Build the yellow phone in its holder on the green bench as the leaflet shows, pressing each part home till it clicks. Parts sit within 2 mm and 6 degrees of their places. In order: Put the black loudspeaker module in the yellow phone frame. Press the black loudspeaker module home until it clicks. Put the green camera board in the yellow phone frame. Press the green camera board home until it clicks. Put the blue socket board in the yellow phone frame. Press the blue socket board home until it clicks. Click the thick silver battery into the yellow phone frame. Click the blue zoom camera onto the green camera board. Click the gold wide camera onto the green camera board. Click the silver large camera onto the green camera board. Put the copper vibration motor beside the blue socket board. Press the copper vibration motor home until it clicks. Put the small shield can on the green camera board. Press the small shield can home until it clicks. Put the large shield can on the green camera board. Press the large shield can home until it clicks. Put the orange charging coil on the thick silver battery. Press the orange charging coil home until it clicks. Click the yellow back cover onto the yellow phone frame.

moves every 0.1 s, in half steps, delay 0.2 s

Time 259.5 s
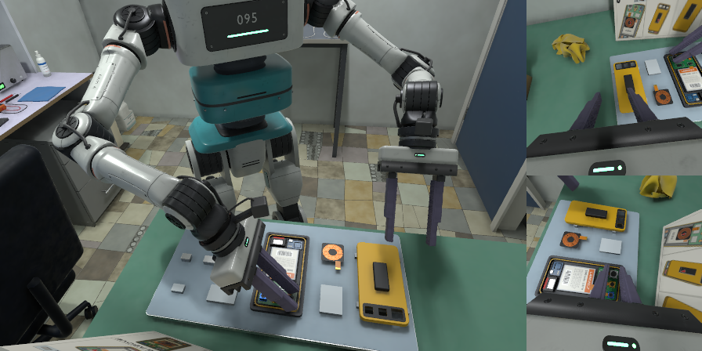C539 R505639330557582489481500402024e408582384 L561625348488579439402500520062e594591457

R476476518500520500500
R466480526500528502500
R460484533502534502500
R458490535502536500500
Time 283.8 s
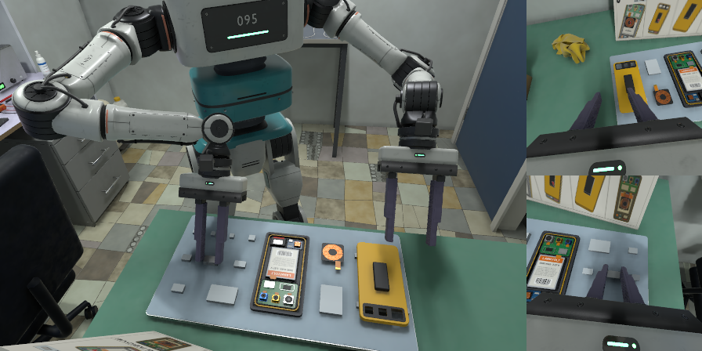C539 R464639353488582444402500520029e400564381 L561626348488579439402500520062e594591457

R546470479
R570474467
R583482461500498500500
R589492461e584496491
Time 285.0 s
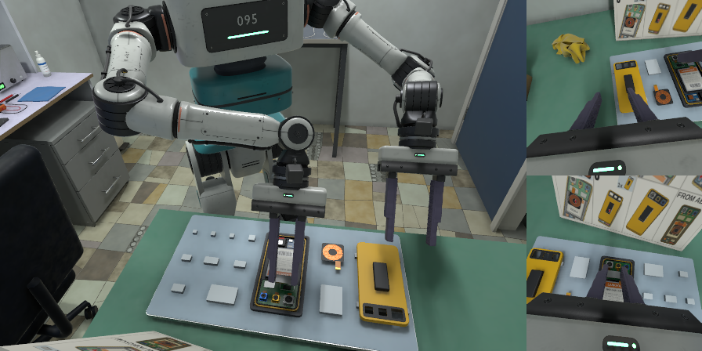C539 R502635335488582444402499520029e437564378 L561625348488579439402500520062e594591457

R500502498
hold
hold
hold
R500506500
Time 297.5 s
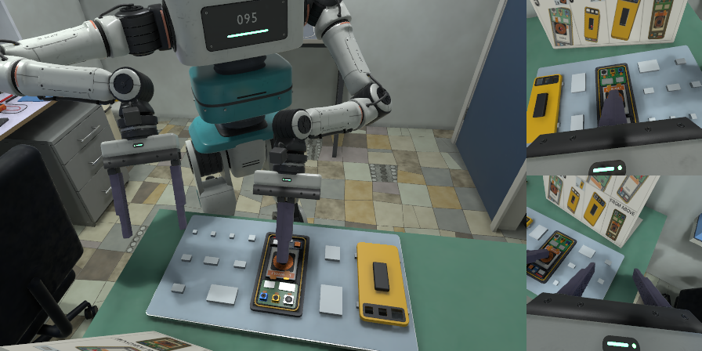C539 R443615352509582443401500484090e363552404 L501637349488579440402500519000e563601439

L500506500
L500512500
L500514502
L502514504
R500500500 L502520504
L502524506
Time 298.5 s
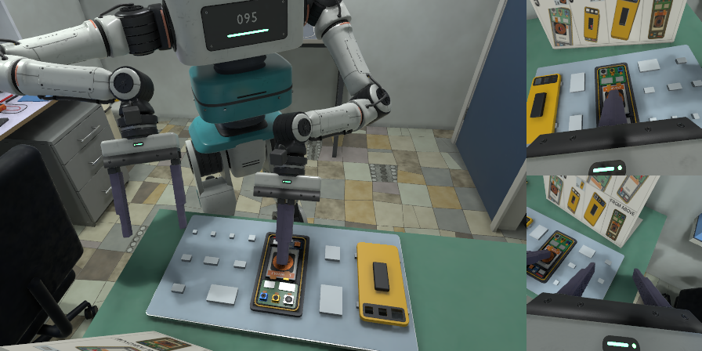C539 R443615352509582443401500484090e363552404 L501638349488577438402500519000e563602441

L502520504
L504508502
L512488500
L526468494504500500540
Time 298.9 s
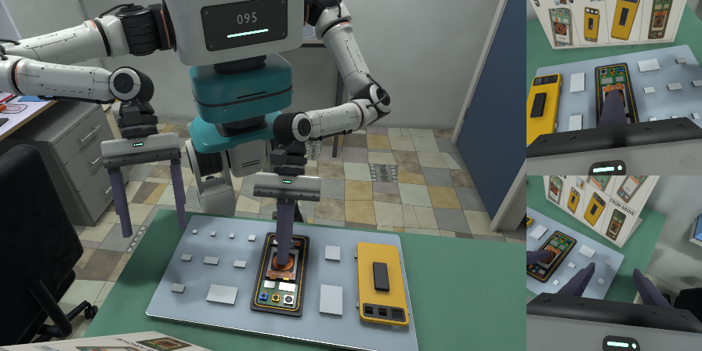C539 R443615352509582443401500484090e363552404 L501638349488578439402500520000e563602440

L552462485500500500540
L578472481500500500540
L590484477500500500537
L594490477
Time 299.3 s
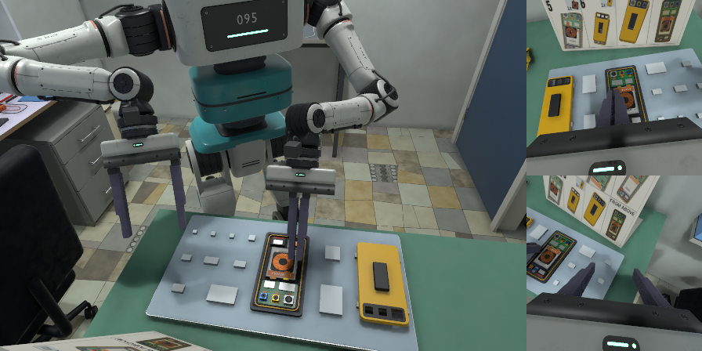C539 R443615352509582443401500484090e363552404 L512632346488579440402500519025e570598440

L592496477498500500500
L586500479
L576502481
L564502485
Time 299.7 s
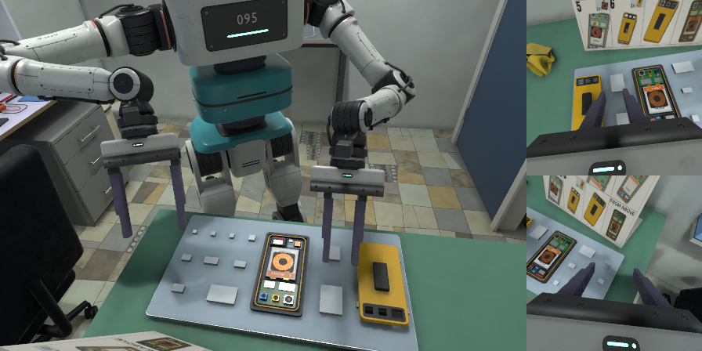C539 R443615352509582443401500484090e363552404 L532631341488578439402500519040e579594444

L552504487498500500500
L540508489
L526508494
L516506496
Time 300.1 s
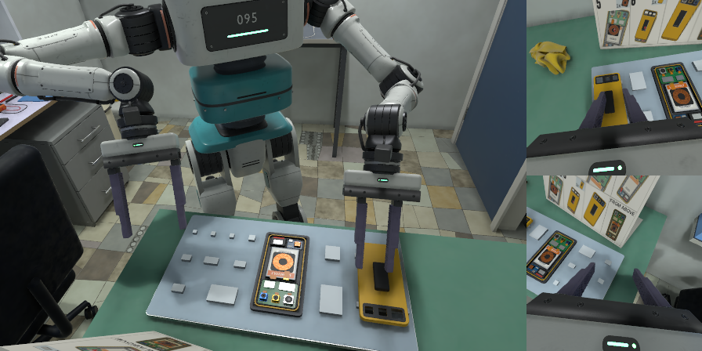C539 R443615352509582443401500484090e363552404 L544632338487578438402500520040e583593447

L508504498
hold
hold
hold
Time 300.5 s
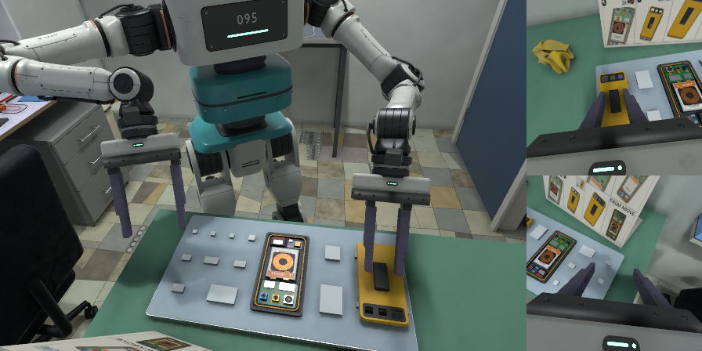C539 R443615352509582443401500484090e363552404 L546633337488578438402500520040e584593447

hold
L502508502500498500500
L502516502500498500492
L502520500
L500518500500500500489
L500514500
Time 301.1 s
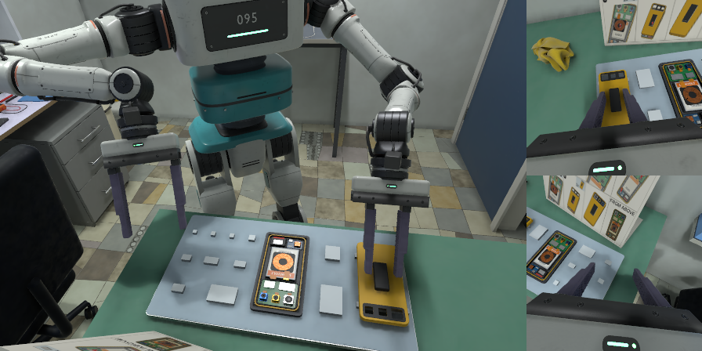C539 R443615352509582443401500484090e363552404 L547635337488578438402500519040e583594448

L500510500
hold
hold
L500500500500500500496
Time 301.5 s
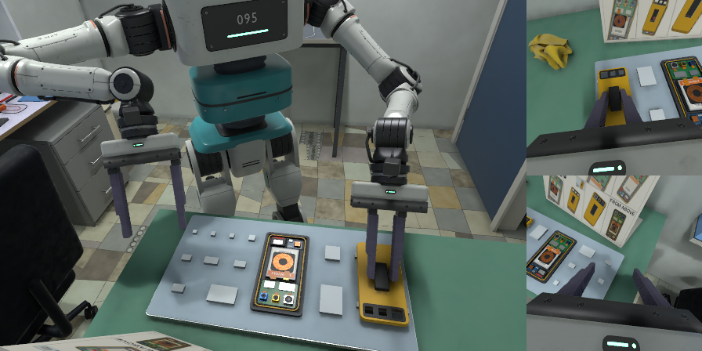C539 R443615352509582443401500484090e363552404 L547638337488578438402500519029e583595448

hold
L500500500500500500490
L500500500500500500490
L500500500500500500490
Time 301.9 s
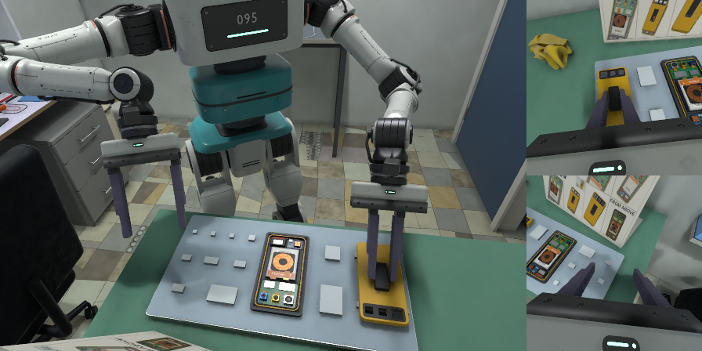C539 R443615352509582443401500484090e363552404 L547638337488578438402500519025e583595448

L500500500500500500490
L500500500500500500490
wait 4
L498490500
L494480500
L480472504
L458472509
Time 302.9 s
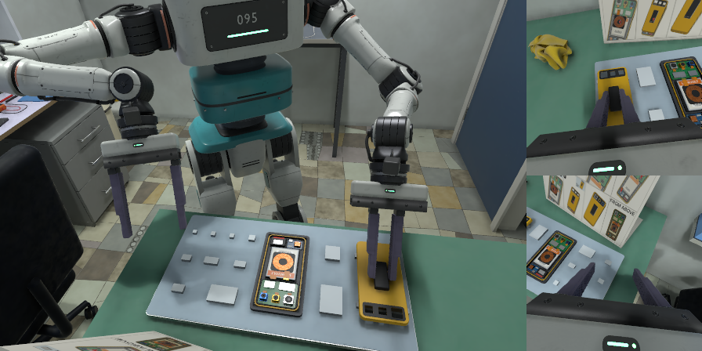C539 R443615352509582443401500484090e363552404 L546635337488578438402500519024e583594448

L436476511
L420482513
L410488515
L406494517
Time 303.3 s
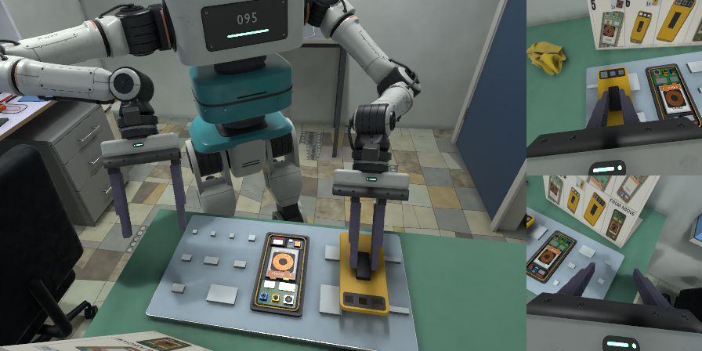C539 R443615352509582443401500484090e363552404 L531630340488578438402500519024e579594444

L410502517
L418504515
L426508513
L438512511
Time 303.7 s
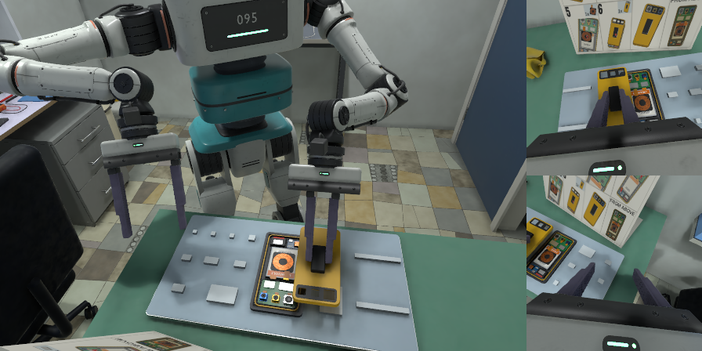C539 R443615352509582443401500484090e363552404 L513630344488578438402500519024e570597439

L452514511
L464514508
L478514504
L490512500
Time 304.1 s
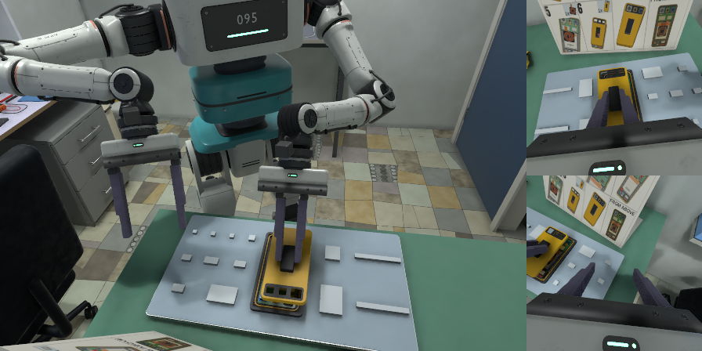C539 R443615352509582443401500484090e363552404 L502633346488578438402500519024e563599438

L496508500
hold
hold
hold
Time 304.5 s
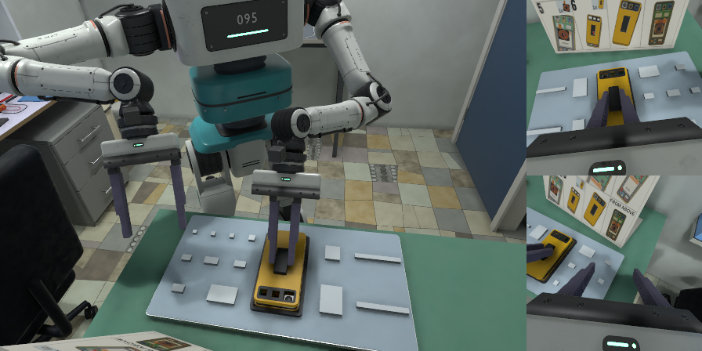C539 R443615352509582443401500484090e363552404 L501635346488578438402500519024e562599438

hold
L500506502
L502512502500502500500
L502512500
L500510500
L500512502
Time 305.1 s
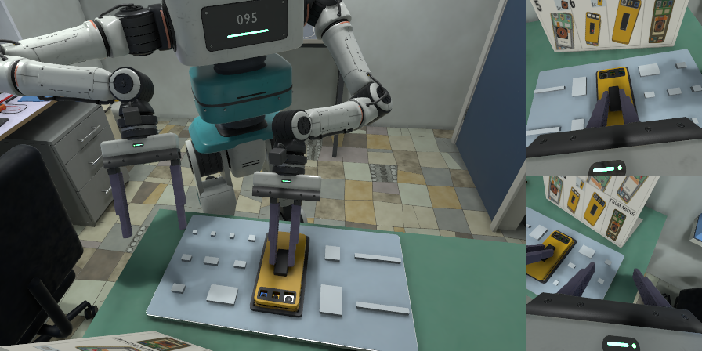C539 R443615352509582443401500484090e363552404 L501636346488578438402500519024e563600439

L500514502
L502518504
L502524504
L502530506
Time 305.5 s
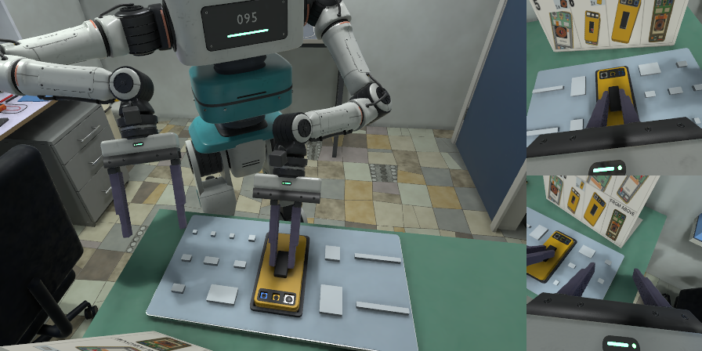C539 R443615352509582443401500484090e363552404 L501637347487577437402500520024e563601439

L502536506
L502540508
L502542508
hold
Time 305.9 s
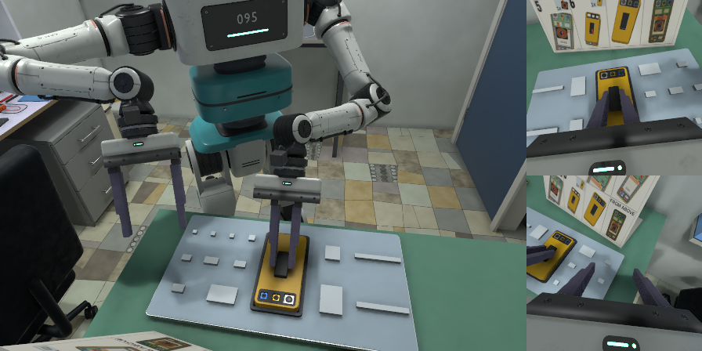C539 R443615352509582443401500484090e363552404 L501637346487576436402500520024e563601440

hold
L502522504
L500506502508498500510
L500502500508498500507
hold
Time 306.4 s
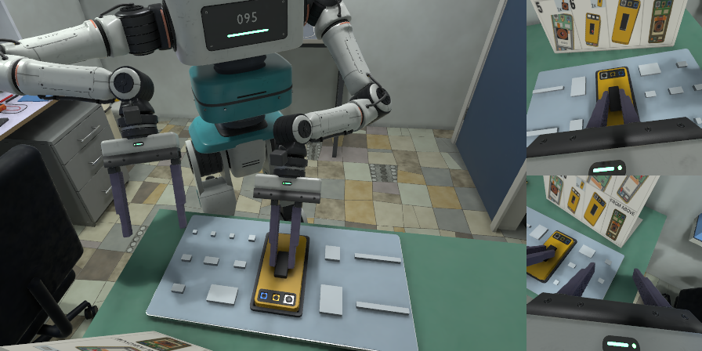C539 R443615352509582443401500484090e363552404 L501637346487576436402500520024e563601440

hold
hold
hold
hold
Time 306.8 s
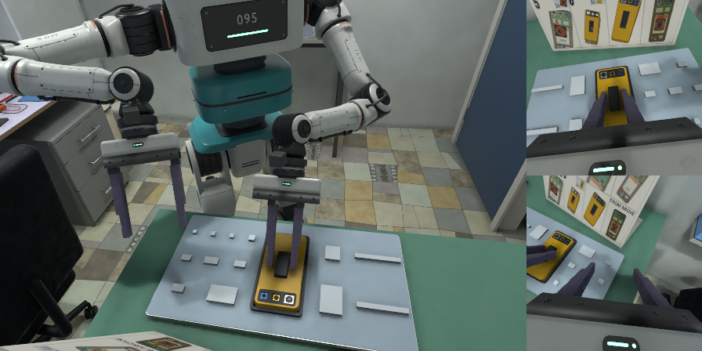C539 R443615352509582443401500484090e363552404 L501638346488578438402500519031e562601439

hold
hold
L500490500
L500478500
L508462500500504500500
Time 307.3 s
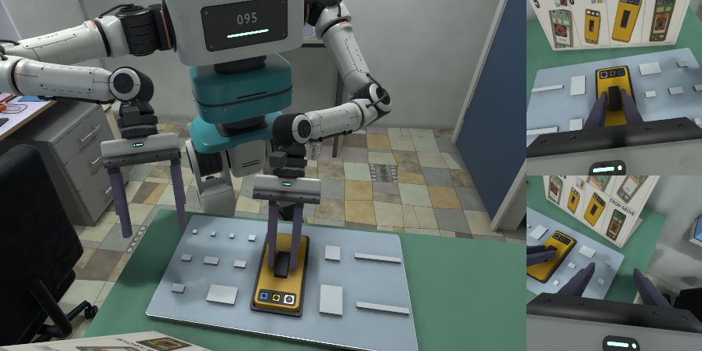C539 R443615352509582443401500484090e363552404 L501637347488578438402500519031e562600439

L520452502500506500540
L542448501502510498540
L562448501504514498540
L576452503504518500540
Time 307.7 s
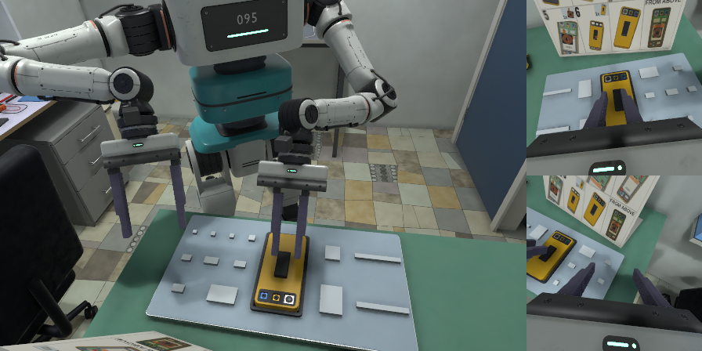C539 R443615352509582443401500484090e363552404 L506627347486578439403500523031e567596438

L584460505504520500540
L584466503504522498540
L580474503504520498520
L570480503504516500500
